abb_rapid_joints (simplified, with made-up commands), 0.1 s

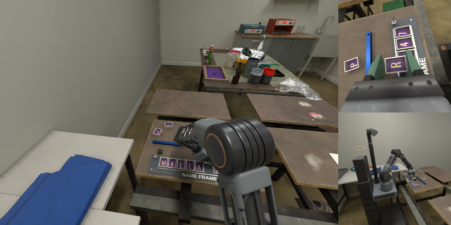R joints -25 29 110 -49 76 -38, 455 30 61, 2 -80 -60, -100 -2 -1, 52. Torso joints 386. Base. Head 9 37. Camera 26 180 628, 78 12 -61, 15 -99 0
MoveAbsJ [-24.8,29.4,109.9,-49.3,76.0,-37.6], v10, fine, tool0;
g_MoveTo 52.4;
Set_torso [386.2];
Set_base [0.0,0.0,0.0];
Set_head [8.6,37.5];

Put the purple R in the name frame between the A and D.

MoveAbsJ [-27.9,28.6,113.5,-47.3,75.8,-34.2], v200, fine, tool0;
g_MoveTo 49.4;
Set_head [8.5,37.6];
